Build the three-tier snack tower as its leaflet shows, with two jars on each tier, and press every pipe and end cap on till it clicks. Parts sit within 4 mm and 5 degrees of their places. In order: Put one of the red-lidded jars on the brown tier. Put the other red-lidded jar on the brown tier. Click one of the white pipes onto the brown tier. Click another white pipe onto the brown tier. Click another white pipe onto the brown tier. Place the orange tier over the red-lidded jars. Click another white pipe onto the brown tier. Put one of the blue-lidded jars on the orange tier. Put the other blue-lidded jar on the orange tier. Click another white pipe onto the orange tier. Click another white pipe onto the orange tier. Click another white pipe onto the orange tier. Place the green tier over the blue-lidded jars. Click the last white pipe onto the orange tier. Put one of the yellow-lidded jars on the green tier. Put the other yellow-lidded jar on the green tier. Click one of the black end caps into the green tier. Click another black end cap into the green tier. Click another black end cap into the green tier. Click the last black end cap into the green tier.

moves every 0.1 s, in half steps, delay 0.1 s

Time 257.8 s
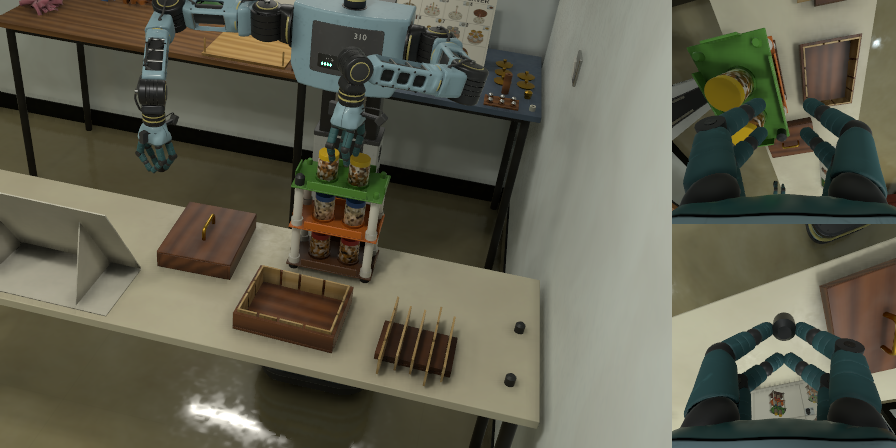C534 R404773701500600500587500451019t519482630i519518631m481507627r481493627e404689772 L534719640499600500455500410038t519527631i519473631m481473631r481527631e602681672

L639530497500532497500
L637538506501532498500
L635546514500532500500
L630554523501530498500
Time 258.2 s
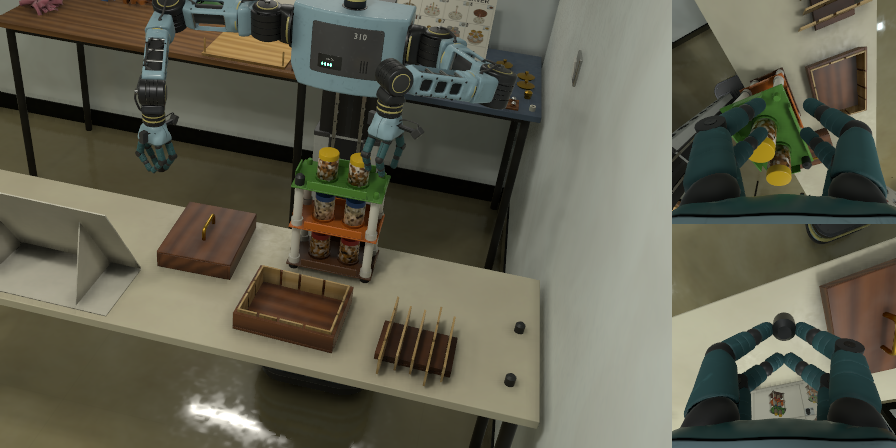C534 R404773701500600500587500451019t519482630i519518631m481507627r481493627e404689772 L553723639499600500442499419038t519527631i519473631m481473631r481527631e616683677

L625562531501530498500
L616572537501530498500
L606582540501532498500
L589596540501532498500
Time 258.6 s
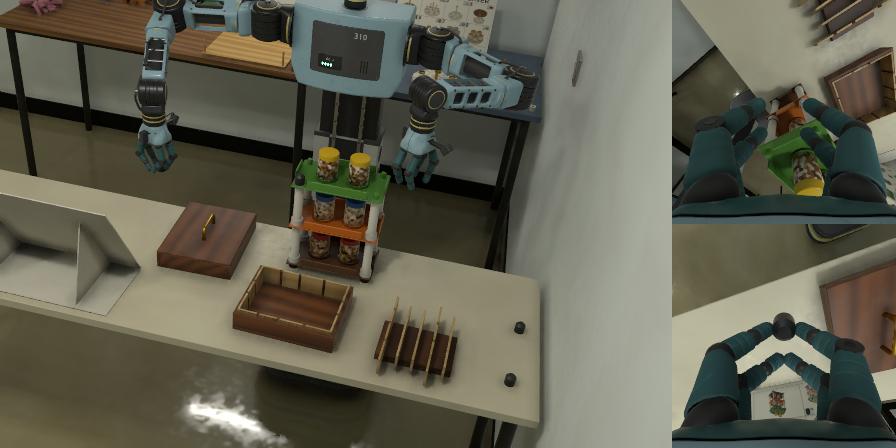C534 R404773701500600500587500451019t519482630i519518631m481507627r481493627e404689772 L573734644499600500428499430038t519527631i519473631m481473631r481527631e633688688

L570610537500532500500
L545622527500532500500
L523628516500530500500
L510624507500530500500e497526500
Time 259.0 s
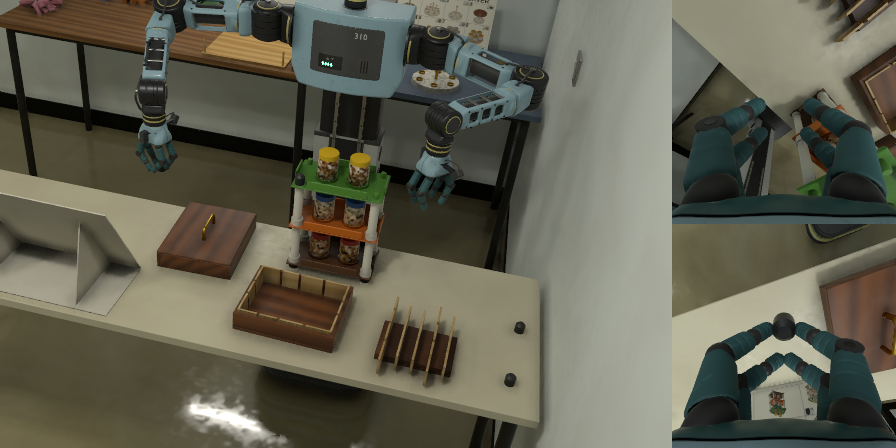C534 R404773701500600500587500451019t519482630i519518631m481507627r481493627e404689772 L584752649500600500417500445038t519527631i519473631m481473631r481527631e642692698

L502612504500530500500e490522490
L500588503500526500500
L500560503497520500500
R500498503 L500532503
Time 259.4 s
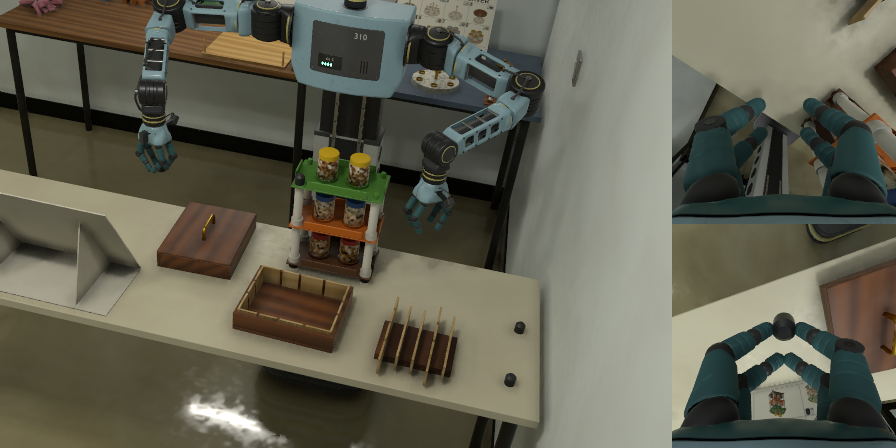C534 R404773701500600500587500451019t519482630i519518631m481507627r481493627e404689772 L585770649500600501409500459038t519527631i519473631m481473631r481527631e641696698

hold
L500502503500502500500
hold
hold
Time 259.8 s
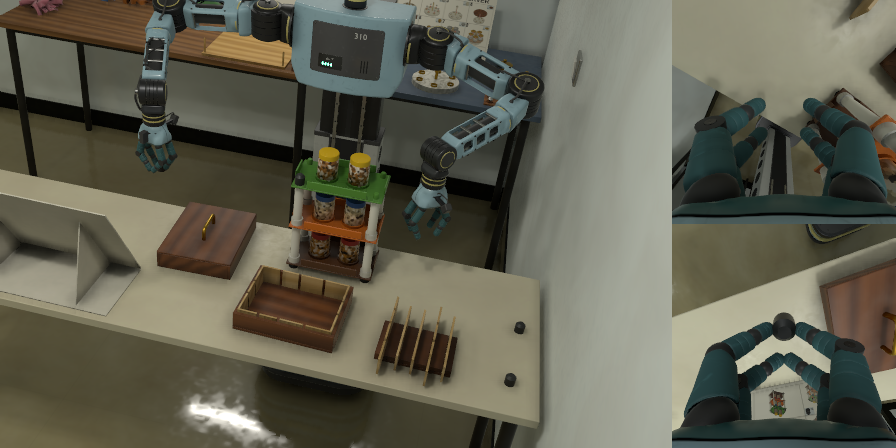C534 R404773701500600500587500451019t519482630i519518631m481507627r481493627e404689772 L585773650500600500407500462038t519527631i519473631m481473631r481527631e641697697

hold
hold
L500500500
R500500503
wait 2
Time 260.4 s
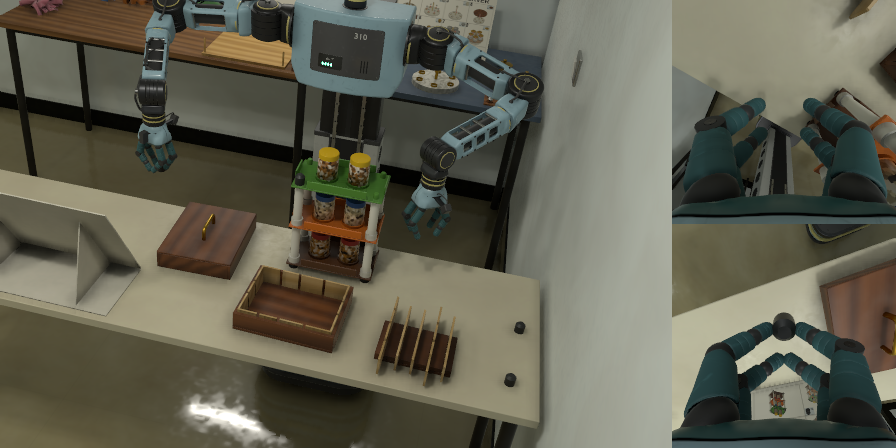C534 R404773701500600500587500451019t519482630i519518631m481507627r481493627e404689772 L584773649500600500407500462038t519527631i519473631m481473631r481527631e641697697

hold
L500498503
R502492501e500492497 L500490503e500492500
R502476501e500478497 L502476501e498478499
R502456501e500462497 L502456501e500462500
R500440503e500450500 L502442501e500450500
